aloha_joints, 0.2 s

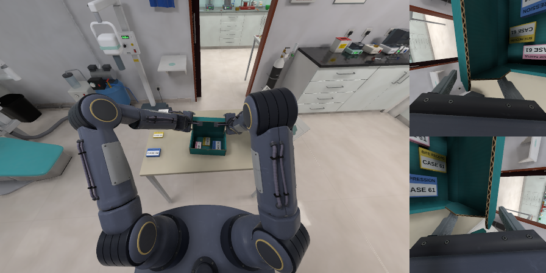R joints -34 50 -38 102 -40 -12 -46, 630 -131 186, 71 11 -70, 69 11 72, 86. L joints 1 48 16 96 -114 19 -1, 645 79 187, 69 -20 -69, -67 19 -72, 86. Torso joints 584. Base. Head 0 52. Camera 49 0 791, 62 0 -78, 0 -100 0
[0.020, 0.841, 0.275, 1.676, -1.993, 0.340, -0.025, 0.78, -0.588, 0.878, -0.666, 1.772, -0.703, -0.207, -0.803, 0.79, 0.584, 0.000, 0.000, 0.000, -0.001, 0.900]

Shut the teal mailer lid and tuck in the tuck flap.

[0.264, 0.901, 0.514, 1.795, -2.451, 0.429, 0.197, 0.78, -0.624, 0.942, -0.770, 1.889, -0.615, -0.501, -0.886, 0.79, 0.583, 0.000, 0.000, 0.000, 0.000, 0.900]
